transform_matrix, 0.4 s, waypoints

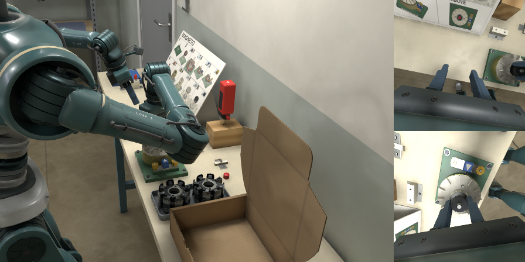R 404 -8 95, 0 0 -100, -97 -24 0, 32. L 416 178 152, 35 -9 -93, -26 -97 0, 47. Base. Camera -123 -945 720, 51 71 -49, 82 -57 3
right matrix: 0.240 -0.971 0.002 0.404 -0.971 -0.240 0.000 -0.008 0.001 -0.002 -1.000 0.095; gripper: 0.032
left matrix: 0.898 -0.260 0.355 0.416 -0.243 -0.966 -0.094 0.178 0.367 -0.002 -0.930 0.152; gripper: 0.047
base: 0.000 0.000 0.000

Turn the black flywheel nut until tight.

right matrix: 0.716 -0.698 0.014 0.405 -0.698 -0.716 0.000 -0.009 0.010 -0.010 -1.000 0.096; gripper: 0.047
left matrix: 0.898 -0.260 0.355 0.416 -0.243 -0.966 -0.093 0.178 0.367 -0.002 -0.930 0.152
